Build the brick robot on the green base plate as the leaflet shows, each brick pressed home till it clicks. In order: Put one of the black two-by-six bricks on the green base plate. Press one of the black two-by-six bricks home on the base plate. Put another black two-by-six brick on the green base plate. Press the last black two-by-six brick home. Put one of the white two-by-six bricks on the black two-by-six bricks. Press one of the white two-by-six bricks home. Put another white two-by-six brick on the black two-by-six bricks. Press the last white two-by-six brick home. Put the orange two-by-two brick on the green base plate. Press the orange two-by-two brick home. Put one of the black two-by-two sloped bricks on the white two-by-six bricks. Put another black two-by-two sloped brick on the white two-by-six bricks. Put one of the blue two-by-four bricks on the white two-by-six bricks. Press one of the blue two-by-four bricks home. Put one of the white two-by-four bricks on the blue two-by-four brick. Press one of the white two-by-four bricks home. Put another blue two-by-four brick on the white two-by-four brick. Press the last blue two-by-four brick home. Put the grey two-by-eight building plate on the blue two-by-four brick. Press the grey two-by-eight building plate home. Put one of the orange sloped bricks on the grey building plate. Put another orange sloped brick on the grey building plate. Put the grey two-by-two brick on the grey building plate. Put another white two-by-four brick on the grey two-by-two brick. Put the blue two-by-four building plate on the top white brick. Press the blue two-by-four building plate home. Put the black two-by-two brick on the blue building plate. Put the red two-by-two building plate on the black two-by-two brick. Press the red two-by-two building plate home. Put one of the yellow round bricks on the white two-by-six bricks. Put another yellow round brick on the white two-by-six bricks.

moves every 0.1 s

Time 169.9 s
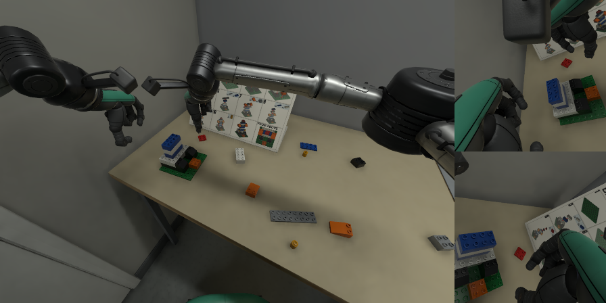C545 R481577355500600500467500594015t515525624i515568626m506544575r490540566l479539560e568532300 L446567330499600501496501400031t516485608i516421610m507456575r490460566l479461560e379539254 E498540

R552485494499503500500 L547518487t500497500i501504498m500500499r500500499l500500499
R553486493499503499500 L547518487t500497498i500501499m499500500r500501500l499500500
R553487493499503499500e543494481 L547519487499501499500t501495499i501504499m500500499r500500499l500500499e524510531
R553487493499503500500e541494478 L547519487t501491497i501508497m500500497r500500497l500500498e525509530
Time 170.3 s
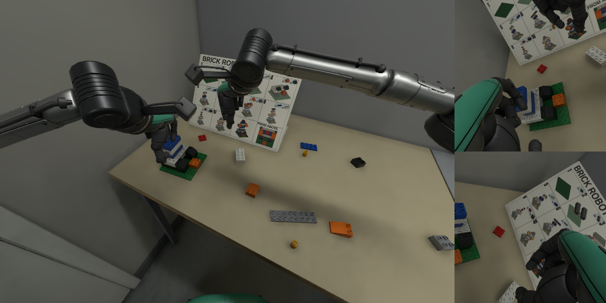C545 R504571352500600500472500596015t515526624i515568626m506544575r490540566l479539560e588530293 L467575325499600500496500400027t516482607i516424608m506456574r490460566l478461559e388545268 E498540

R553488494499504500500e539497476 L547518487t500501499i500499500m500500501r500499500l501500500
R553488494499504499500e538498473 L547519487m500500501r500500501
R553488494499503499500e534498472 L547520487
R552488493500503500500e533499469 L546520487
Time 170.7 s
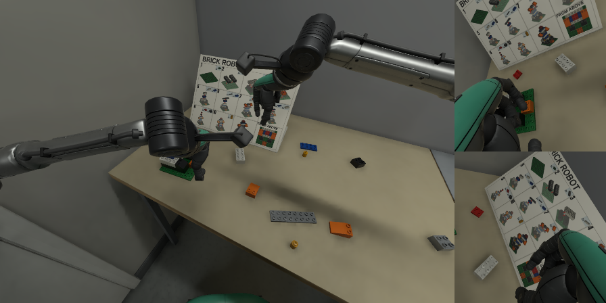C545 R527566349500600500477500597015t515526624i515568626m506544575r490540566l479539560e605529282 L487584319500600500495500400027t516482606i516424608m506456574r490460566l479461559e402550281 E498540

R552489493500503500500 L546519487
R553489494499503500500 L546519488
R553489494499504500500 L546520488
R551491494499504499500 L546520487e545511512
